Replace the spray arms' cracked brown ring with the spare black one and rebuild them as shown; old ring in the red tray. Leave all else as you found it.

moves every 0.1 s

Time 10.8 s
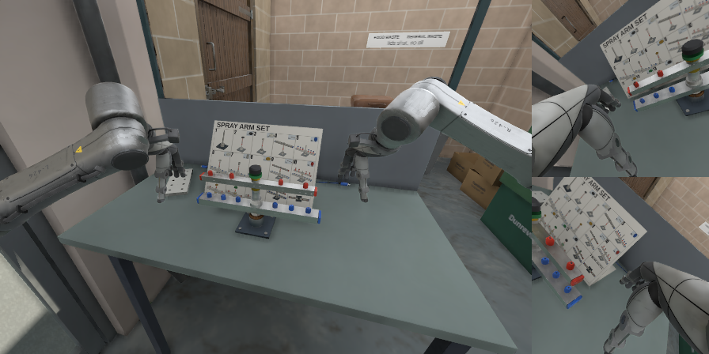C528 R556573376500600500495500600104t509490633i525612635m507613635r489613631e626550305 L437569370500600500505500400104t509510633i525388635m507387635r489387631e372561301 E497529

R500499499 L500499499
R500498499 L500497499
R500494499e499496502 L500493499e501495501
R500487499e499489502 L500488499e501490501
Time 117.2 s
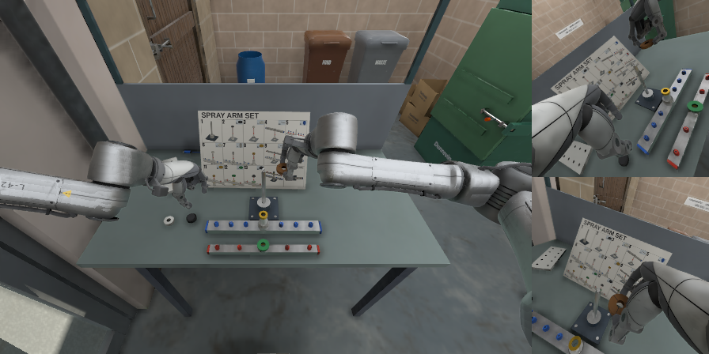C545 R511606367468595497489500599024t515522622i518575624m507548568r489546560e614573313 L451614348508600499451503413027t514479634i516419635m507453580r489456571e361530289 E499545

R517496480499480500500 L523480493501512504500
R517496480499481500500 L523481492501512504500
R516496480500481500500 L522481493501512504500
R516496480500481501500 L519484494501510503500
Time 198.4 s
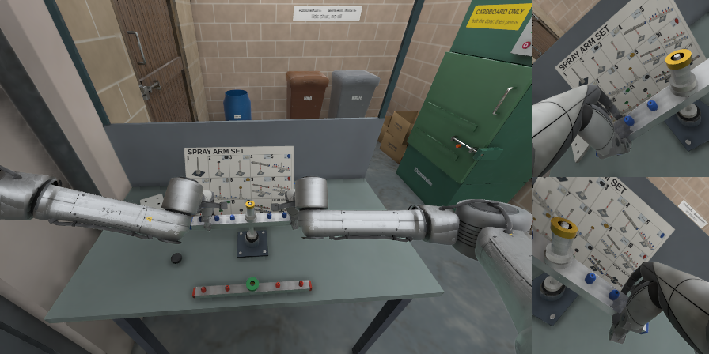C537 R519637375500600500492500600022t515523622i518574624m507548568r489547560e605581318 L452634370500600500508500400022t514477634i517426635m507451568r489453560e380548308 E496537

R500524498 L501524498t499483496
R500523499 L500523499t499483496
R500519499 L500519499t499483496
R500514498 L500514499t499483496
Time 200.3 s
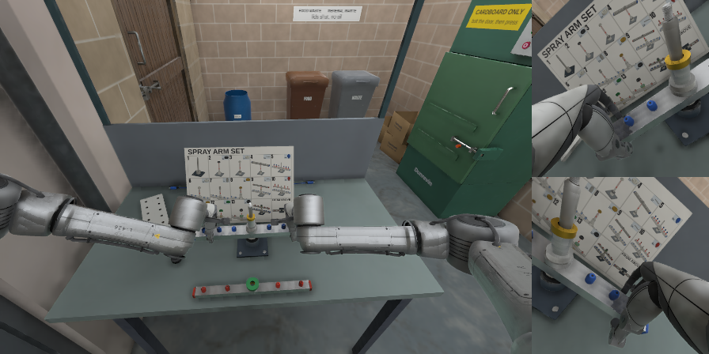C537 R519649375500600500492500600034t514515626i516584625m507547572r489545563e604589316 L453646371500600500508500400034t513485634i517416635m507452571r489455563e381558309 E496537

Rt500498502m500500507r500499506 Lt500502500m500500506r501503507
Rm500500506r500499506 Lm500500506r500501506
Rt500501499m500500505r500499505 Lm500501505
R500495499m500500503r500499503 L500495499m500501504
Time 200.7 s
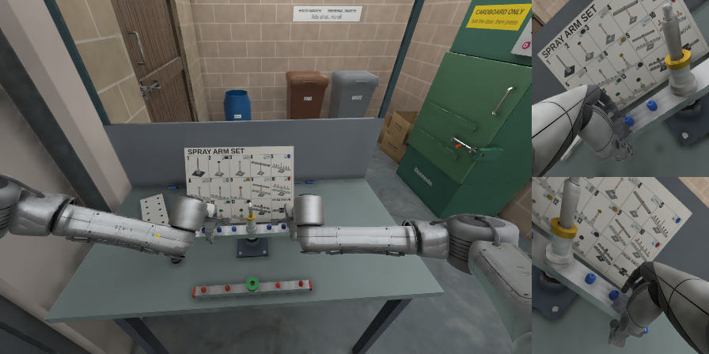C537 R519649375500600500492500600036t514515626i516587627m507547579r489544570e604589316 L453646371500600500508500400036t513485634i517413635m507453578r489457570e381558309 E496537

R500488499 L500488499r500500501
R500479496m500500501r500500501 L500479496
R501472491 L501472491
R502474478e507487501 L501474479e494482496
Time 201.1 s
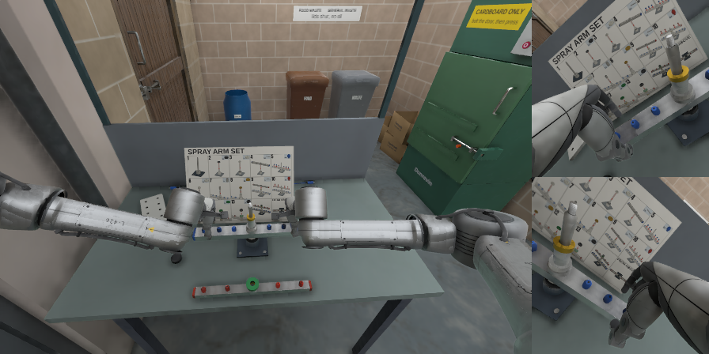C537 R519640373500600501492499600036t514515626i516587627m507547580r489544571e605585316 L453637368500600501508501400036t513485634i517413635m507453580r489457571e379553308 E496537

R502485461e511494495 L503484463e492490493
R503499451t501503497i500496497e511506490 L503498452t500498500i499504500e490502492
R503508449t500503500i500498500e509514487 L503507449t501497500i500505500e492511493
R503517451t500506500i501494500m500500499r500500499e506519486 L502516451e494518494
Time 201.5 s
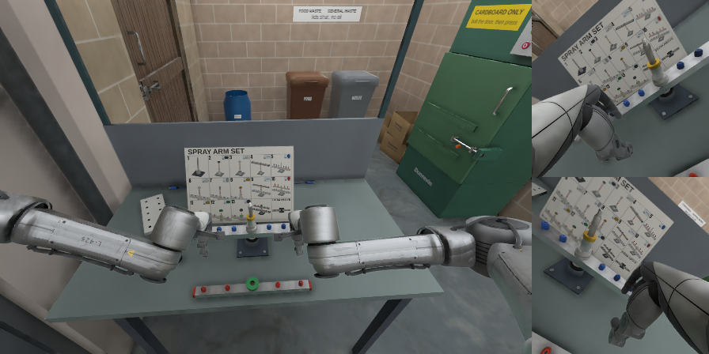C537 R520640354500600501492499600032t514518625i516584626m507547580r489544571e610587313 L454637349500600501508501400032t513483634i516417635m507453580r489457571e375553305 E496537

R502524454499501500500t500501498i500498498m500500501r500499500e504523485 L502524455499501500500t500497500i500502500e496525494
R502527458t500500499i500500499m500500501 L502528460e498529495
R502525464499501499500t500503500i501497499m500500498r500500499 L502525465t500501500i500501500e498527495
R501520471t500500499i500500499m500500499r500501500 L501519471t500495499i501507499m500500499r500500499e500519497
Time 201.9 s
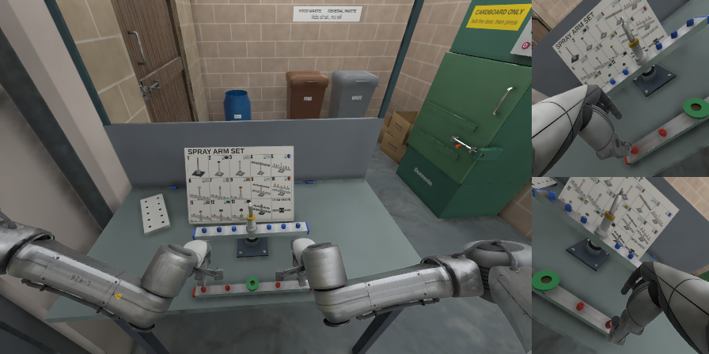C537 R521650337500600500493500600027t515520624i517580625m507547579r489543571e612596306 L455647333500600501507500400030t513482634i516419635m507453580r489457571e374564302 E496537

R501514480t500501500i500499499 L501513480t500500499i500500501m500500501r500500501e500515497
R501507488t500499498i499502499m500500501r500500501 L501508488t500493499i500505499m500500499r500500499e499509498
R500503494i500501500 Lt500501500i500497500m500500501r500500501
R500500498 Lt500501501i500497500
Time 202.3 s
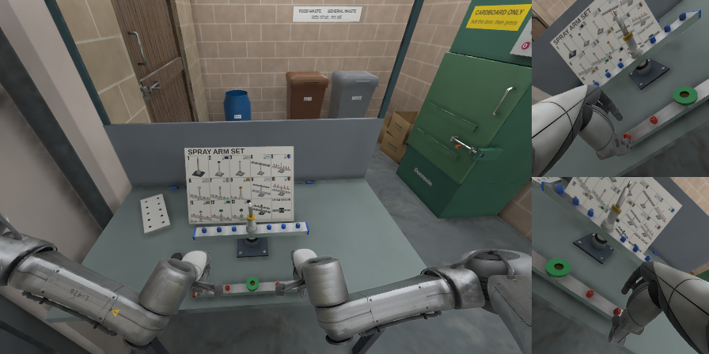C537 R521654333501600500493500600028t515520622i516581624m507547580r489544571e612600304 L455650329500600500507500400025t514478633i517421635m507453580r489457571e374568301 E496537

hold
L500499499
L500499499500501500500
R500500499 L500500499
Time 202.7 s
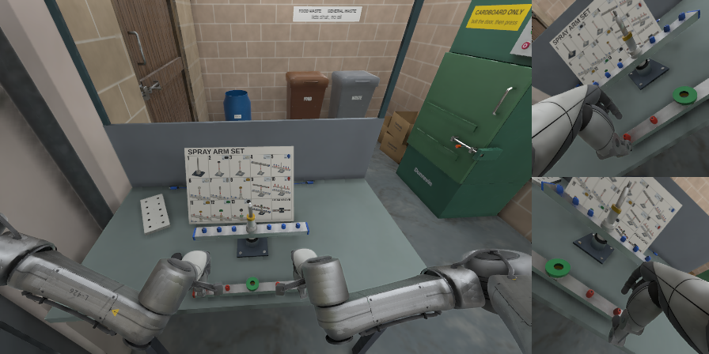C537 R521653333501600500493500600029t515520622i517582624m507547580r489544571e612600304 L455650329500600500506500400028t514480634i517418635m507453580r489457572e374568301 E496537

R500506500500501501500 L500506499
R501513500 L500513499
R501518500 L501517499
R501519499501500500500 L501519499
